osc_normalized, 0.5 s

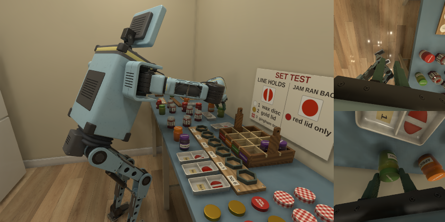R 683 -296 70, 50 0 -87, -1 100 0, 46. L 329 312 224, -1 0 -100, 75 -66 -1, 22. Base. Camera -410 -960 460, 62 72 -32, 76 -65 -1

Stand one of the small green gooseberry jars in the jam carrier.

[-0.123, -0.221, 0.425, 0.002, 0.004, -0.178, 0.35, 0.000, 0.000, 0.000, 0.000, 0.000, 0.000, 0.60, 0.000, 0.000, 0.000]
